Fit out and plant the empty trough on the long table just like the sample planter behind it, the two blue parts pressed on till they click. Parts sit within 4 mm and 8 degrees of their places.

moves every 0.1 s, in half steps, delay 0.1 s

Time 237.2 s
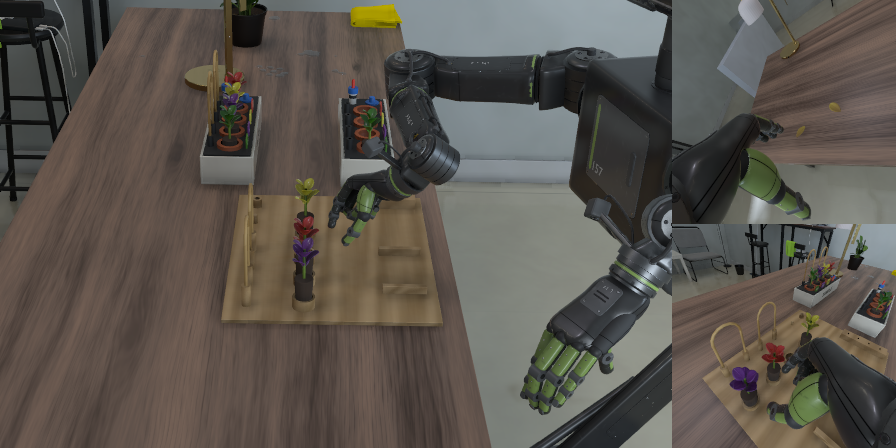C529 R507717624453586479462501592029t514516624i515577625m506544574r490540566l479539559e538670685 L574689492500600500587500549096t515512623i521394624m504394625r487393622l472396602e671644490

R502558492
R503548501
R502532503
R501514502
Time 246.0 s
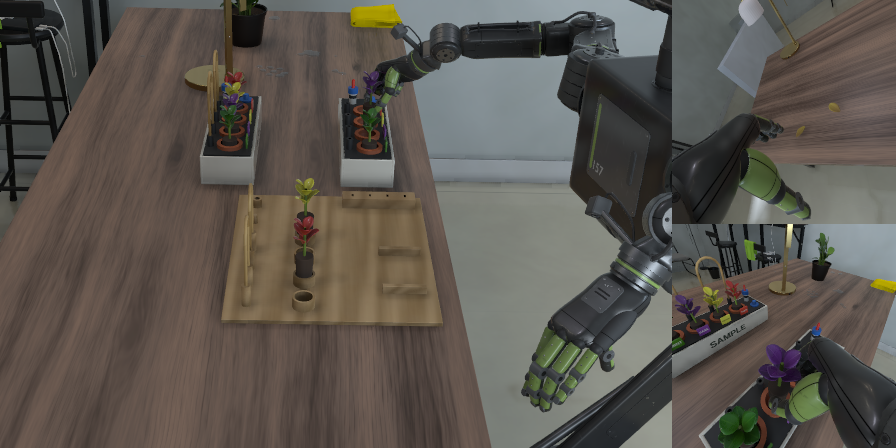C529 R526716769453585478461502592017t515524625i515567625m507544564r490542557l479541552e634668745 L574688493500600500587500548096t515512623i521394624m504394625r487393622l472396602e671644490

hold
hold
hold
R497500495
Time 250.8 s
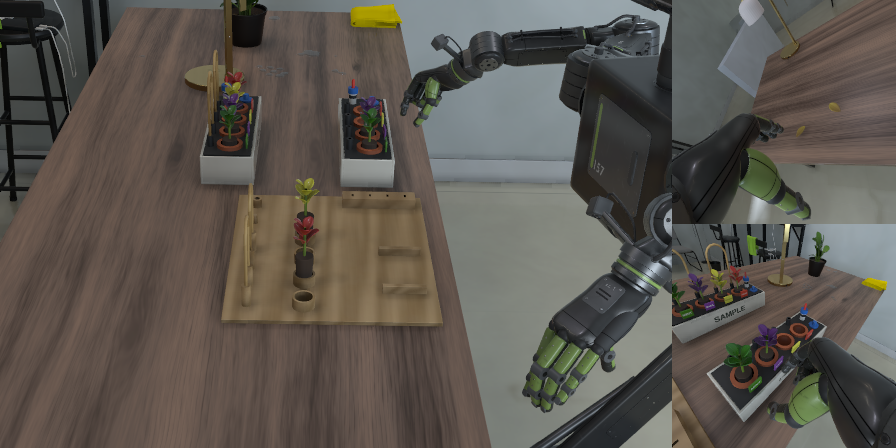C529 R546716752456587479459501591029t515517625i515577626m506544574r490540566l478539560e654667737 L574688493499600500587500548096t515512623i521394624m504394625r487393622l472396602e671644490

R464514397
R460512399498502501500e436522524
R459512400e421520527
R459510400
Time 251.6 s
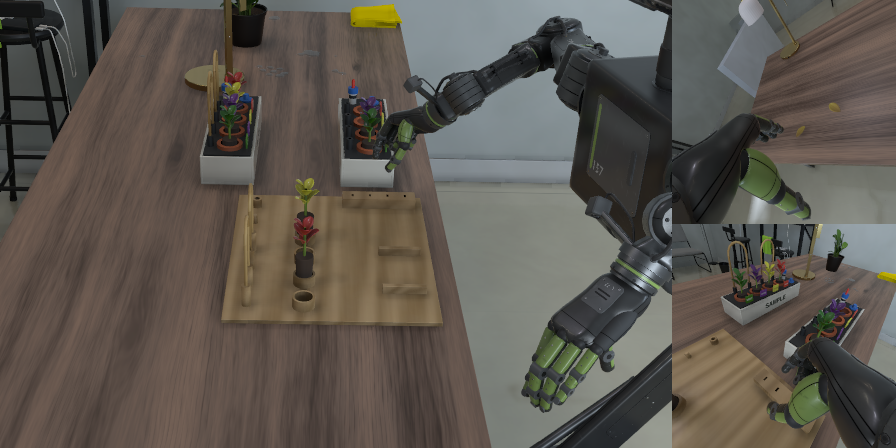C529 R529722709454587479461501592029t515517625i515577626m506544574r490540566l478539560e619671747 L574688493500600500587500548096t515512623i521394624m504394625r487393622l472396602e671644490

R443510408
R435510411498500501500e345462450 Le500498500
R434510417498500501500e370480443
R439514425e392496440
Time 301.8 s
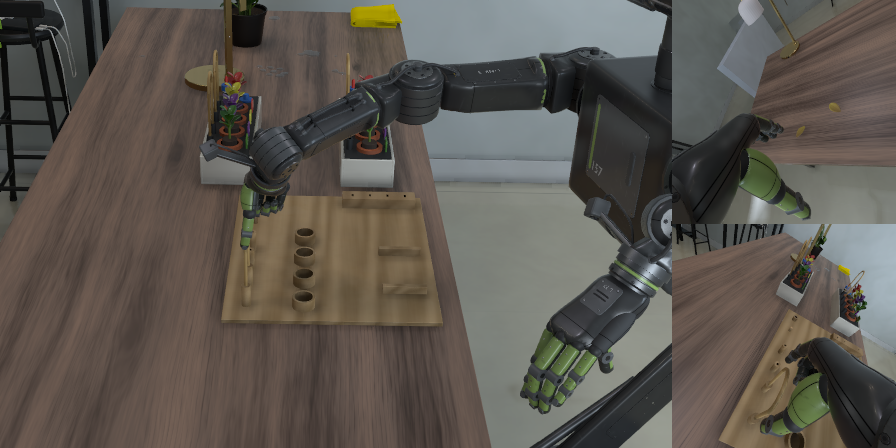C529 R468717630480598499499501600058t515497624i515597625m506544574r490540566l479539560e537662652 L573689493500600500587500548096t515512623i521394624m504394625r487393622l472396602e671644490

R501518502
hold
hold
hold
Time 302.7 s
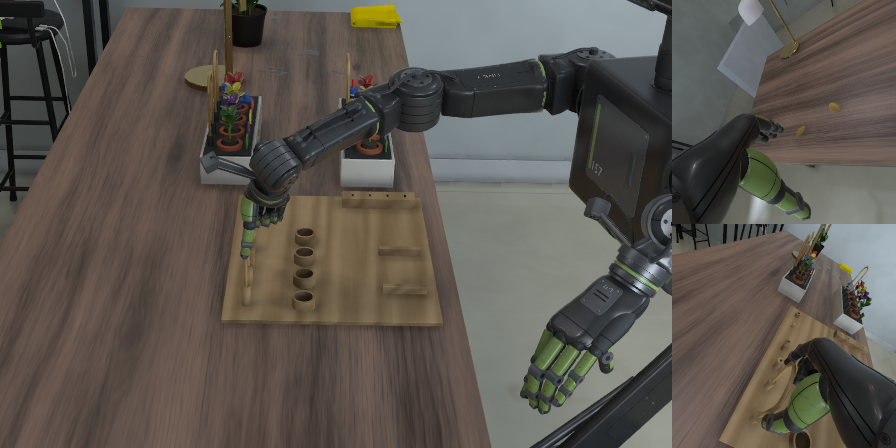C529 R468722630480598499499501600050t515502624i515590625m506544574r490540566l479539560e538664651 L573689492500600500587500548096t515512623i521394624m504394625r487393622l472396602e671644490

Rt500505500i500494500
Rt500503500i500496500
Rt500508500i500492500m500500497r500501498l500500498
Rt501511500i501489500r500500497
Rt500511500m500500497r500500497l501500497
Rt500512500i501488500m500500497r500500497
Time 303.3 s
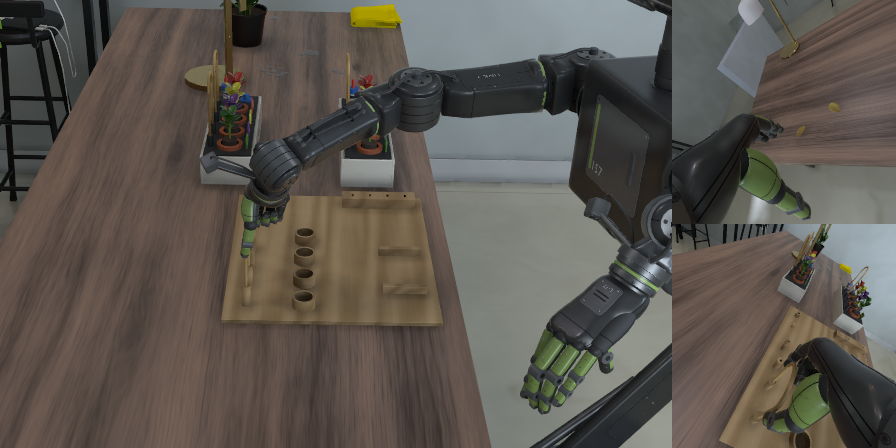C529 R468722630480598499499501600046t515504624i515587625m506544572r490540564l479539558e538664651 L573689492500600500587500548096t515512623i521394624m504394625r487393622l472396602e671644490

Rm500500497r500500497l501501497
Rm500500497r500500497
Rt501512500m500500497r500500497l500500498
Rm500500497r500500497l500500498
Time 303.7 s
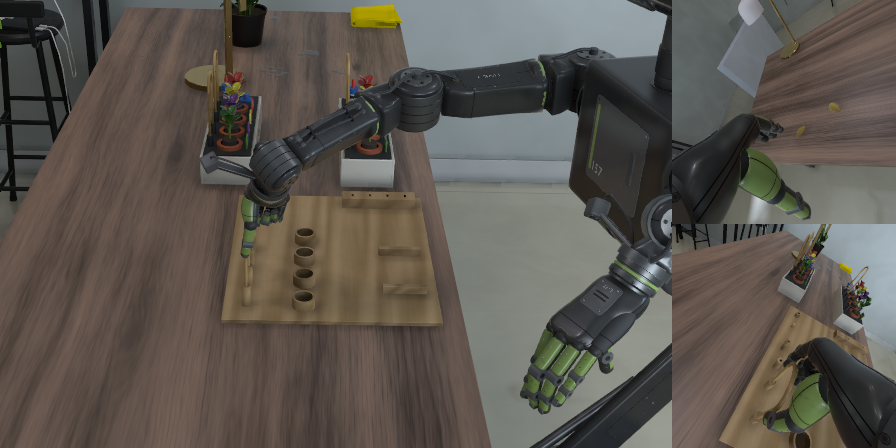C529 R468722630480598499499501600046t515505624i515587625m506544569r490540561l479540555e538664651 L573689493500600500587500548096t515512623i521394624m504394625r487393622l472396602e671644490

R501494502
R501488502m500500497r500501498l500501498
R503476501
R504466502
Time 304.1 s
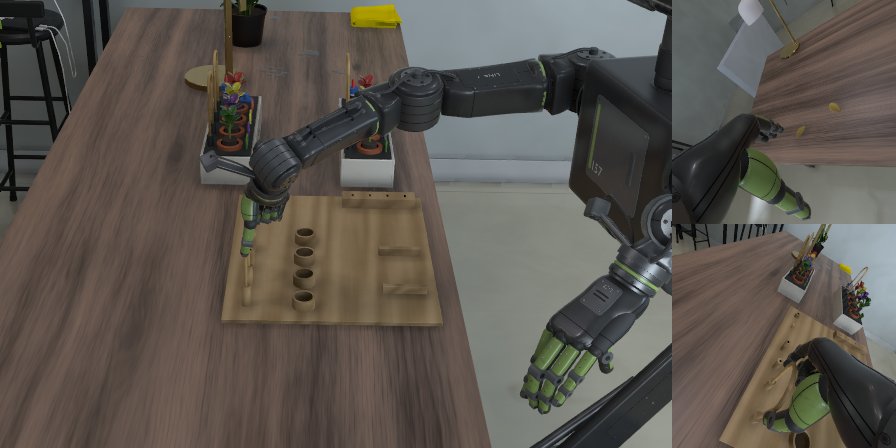C529 R468720629480598499499500600046t515505624i515587625m506544565r491540558l479540552e537663652 L573689493500600500587500548096t515512623i521394624m504394625r487393622l472396602e671644490

R502456503m500501498r499501499l500501499
R501452502
R505454514e498470518
R514458539r500502499e491462554
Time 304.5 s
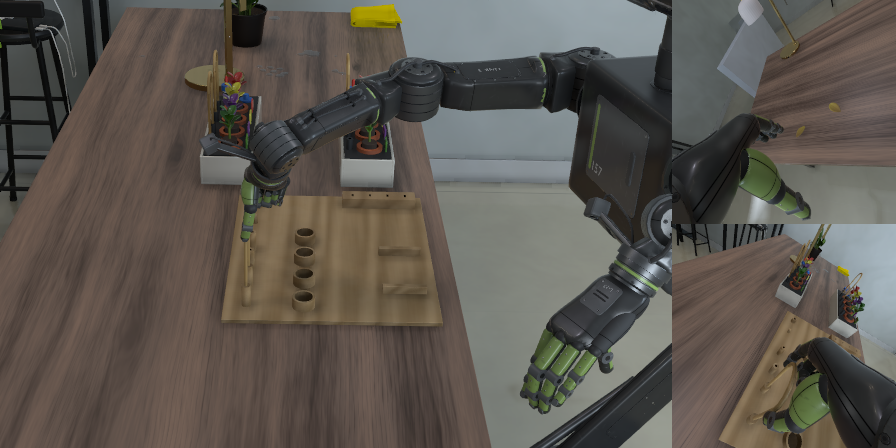C529 R468712629480598499499500600046t515505624i515587625m506545563r490541557l478541551e537660652 L573689493500600500587500548096t515512623i521394624m504394625r487393622l472396602e671644490

R523466569e490466592
R530478591
R534482603
R536488606
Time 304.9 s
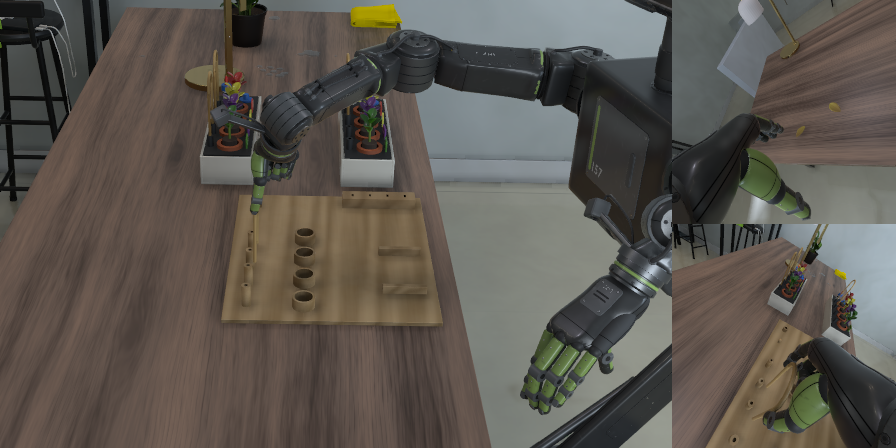C529 R473705645479598499499500600046t515505624i515587625m506545562r490543556l478542551e537652678 L573688493500600500587500548096t515512623i521394624m504394625r487393622l472396602e671644490

R537490605
R536490603
R536492603e539490600
R536492606
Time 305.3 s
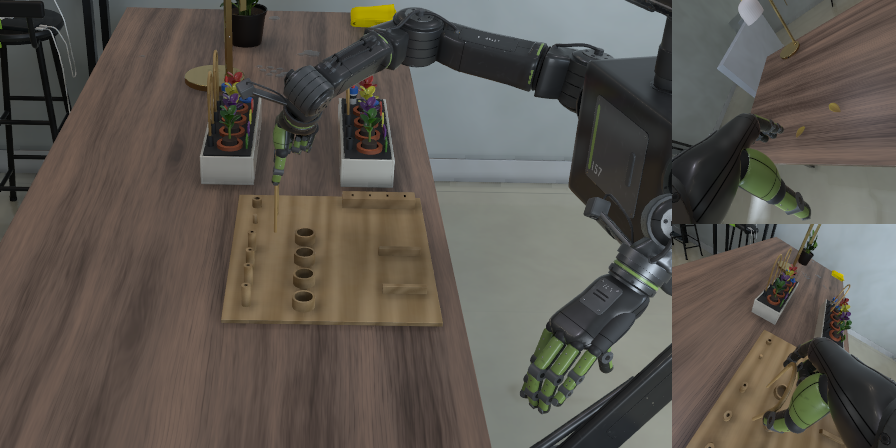C529 R480703665479598499499501600046t515505624i515587625m506545562r490543556l478542551e541651696 L573689493500600500587500548096t515512623i521394624m504394625r487393622l472396602e671644490

R536490606
R535490605
R535490605
R536490606e563504575
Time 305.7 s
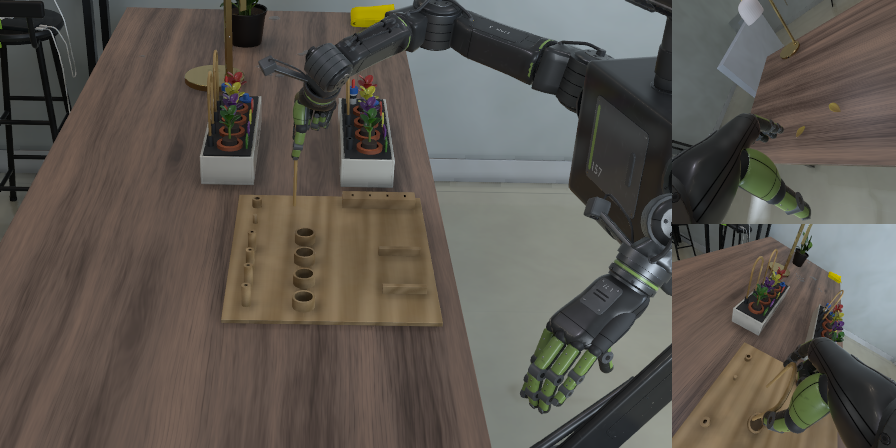C529 R489701690479598499499501600046t515505624i515587625m506545562r490543556l478542551e556651720 L573689493500600500587500548096t515512623i521394624m504394625r487393622l472396602e671644490

R537490605e567504570
R536492603
R535492605
R535492605
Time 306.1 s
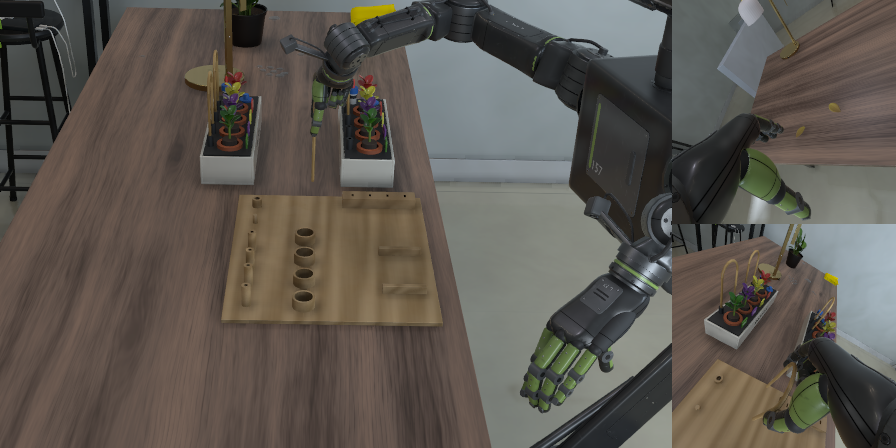C529 R496700710480598499499501600046t515505624i515587625m506545562r490543556l478542551e567653731 L574688493500600500587500548096t515512623i521394624m504394625r487393622l472396602e671644490

R536490603
R536490603
R534490603
R534492603
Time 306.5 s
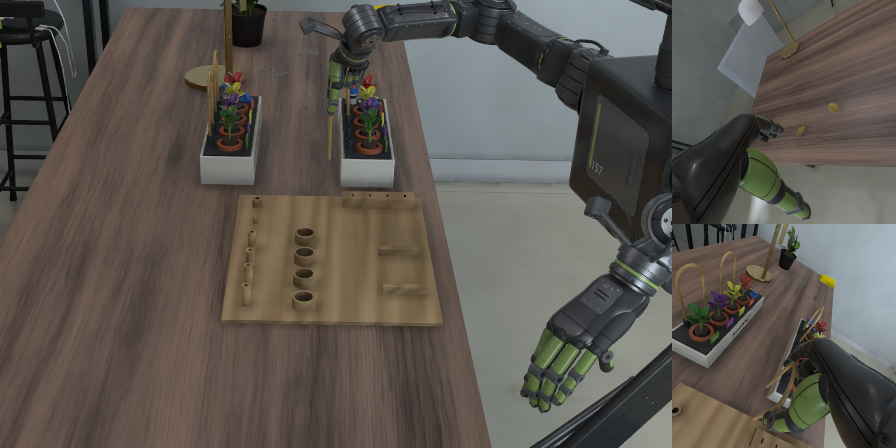C529 R505698735480598499499501600046t515505624i515587625m506545562r490543556l478542551e587659742 L574688493500600500587500548096t515512623i521394624m504394625r487393622l472396602e671644490

R534494600
R531498592
R526502574
R517508546
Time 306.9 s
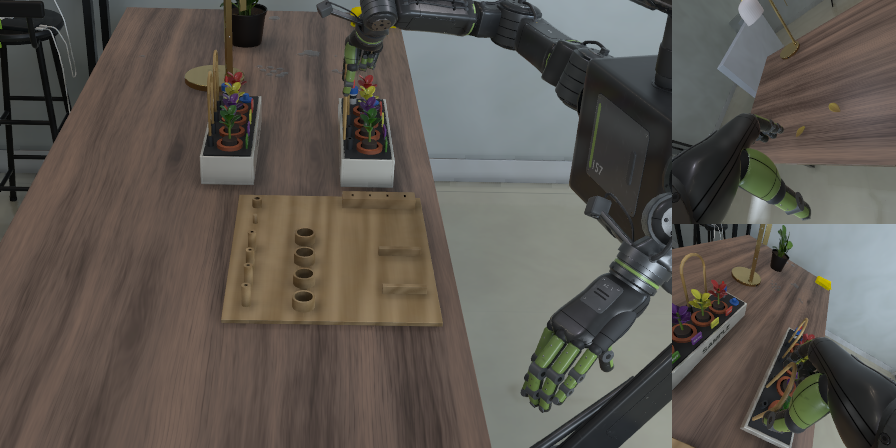C529 R512697754480598499499501600046t515505624i515587625m506545562r490543556l478542551e596662745 L574688493500600500587500548096t515512623i521394624m504394625r487393622l472396602e671644490

R509510523
hold
hold
hold
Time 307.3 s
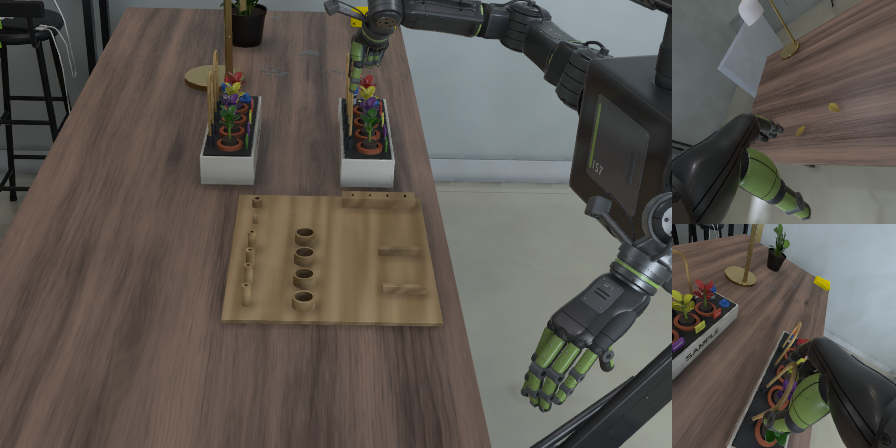C529 R514699761480598499499501600046t515505624i515587625m506545562r490543556l478542551e600663746 L574688493500600500587500548096t515512623i521394624m504394625r487393622l472396602e671644490

hold
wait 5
R498498497
R497498495
hold
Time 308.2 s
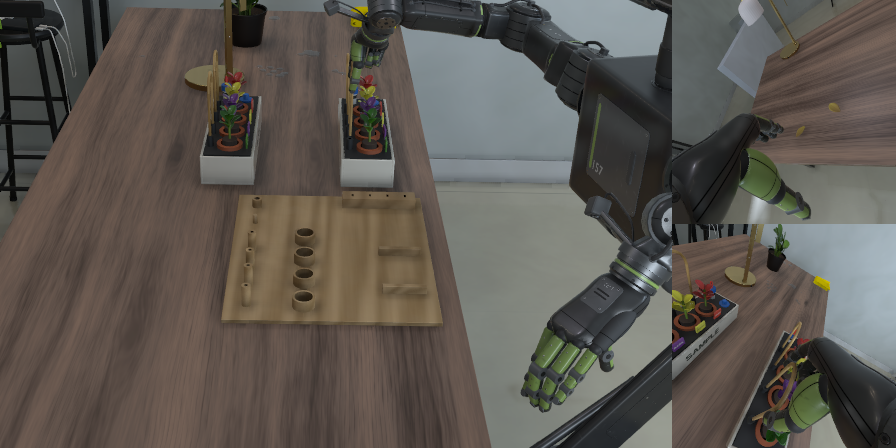C529 R514699761480598499499500600046t515505624i515587625m506545562r490543556l478542551e600663746 L574688493500600500587500548096t515512623i521394624m504394625r487393622l472396602e671644490

hold
R500500500500498500500
R501502502
R501504502e504508499
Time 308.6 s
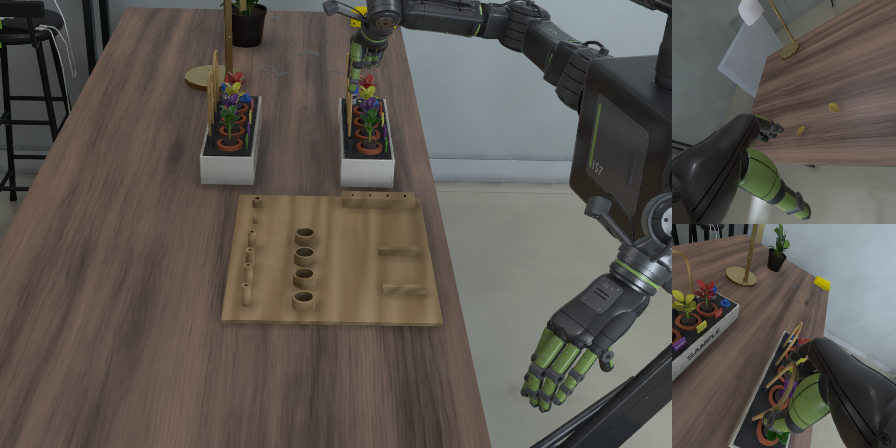C529 R514699760480598499498500600046t515505624i515587625m506545562r490543556l478542551e600663746 L574688493500600500587500548096t515512623i521394624m504394625r487393622l472396602e671644490

R500504500e502506499
Re499504498
R499500498
R500504500
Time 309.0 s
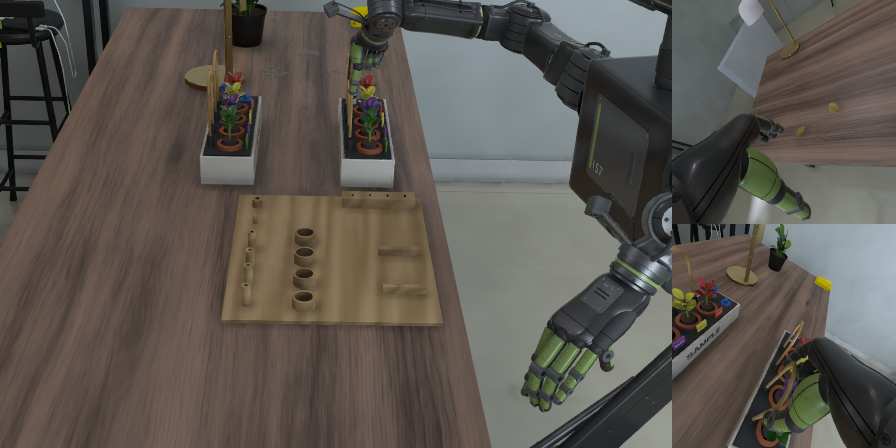C529 R514700761480598499498500600046t515505624i515587625m506545562r490543556l478542551e600664746 L574688493500600500587500548096t515512623i521394624m504394625r487393622l472396602e671644490

hold
hold
R499500498
hold
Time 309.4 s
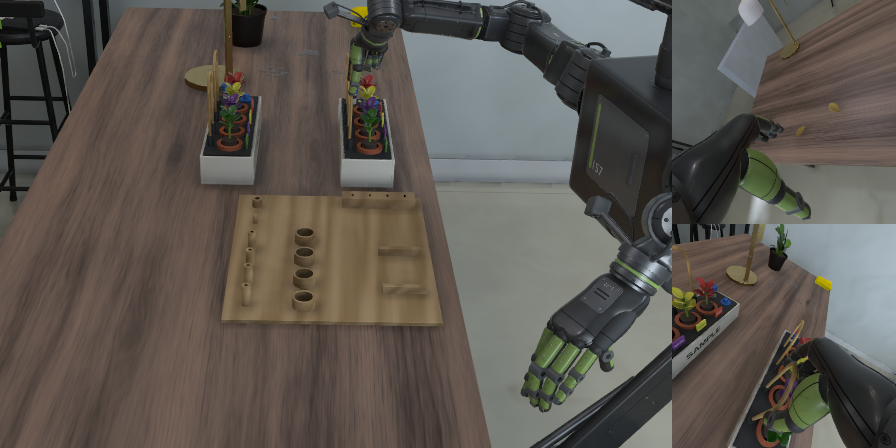C529 R514700761480598499498500600046t515505624i515587625m506545562r490543556l478542551e600664746 L574688493500600500587500548096t515512623i521394624m504394625r487393622l472396602e671644490

hold
hold
R501492497
R501490497
R500492500
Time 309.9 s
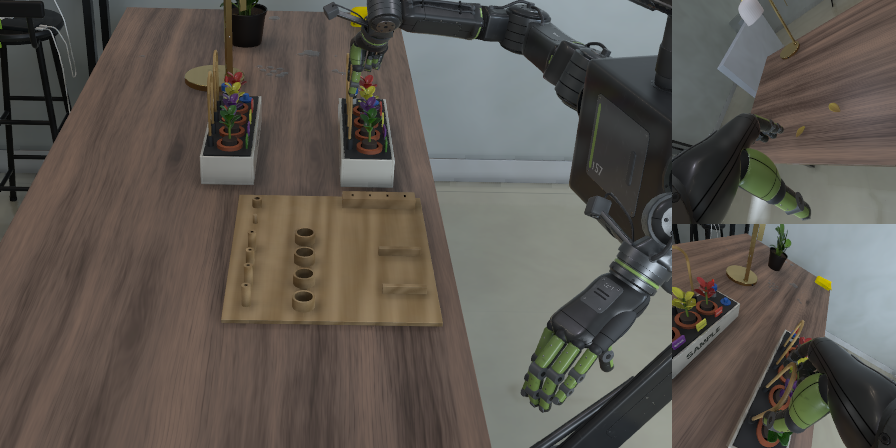C529 R514700761480598499498500600046t515505624i515587625m506545562r490543556l478542551e600664746 L574688493500600500587500548096t515512623i521394624m504394625r487393622l472396602e671644490

R500494500
hold
R502500499
R500502500
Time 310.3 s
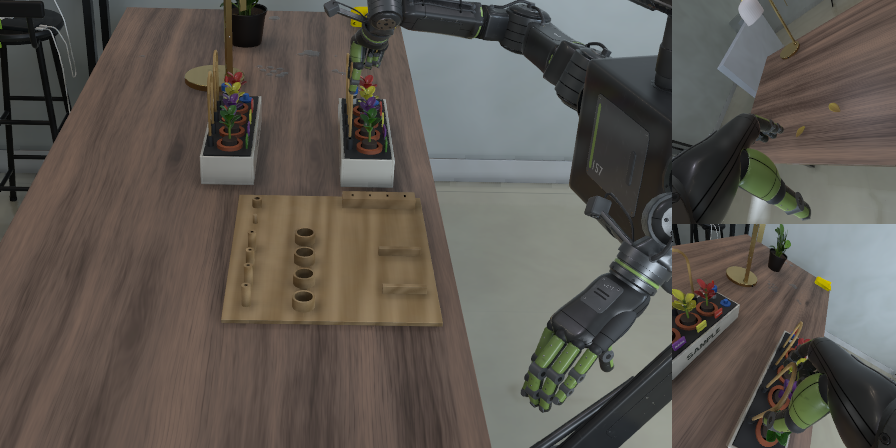C529 R514699761480598499498500600046t515505624i515587625m506545562r490543556l478542551e600664746 L574688493500600500587500548096t515512623i521394624m504394625r487393622l472396602e671644490

R500504500
R499504498
hold
R499500498
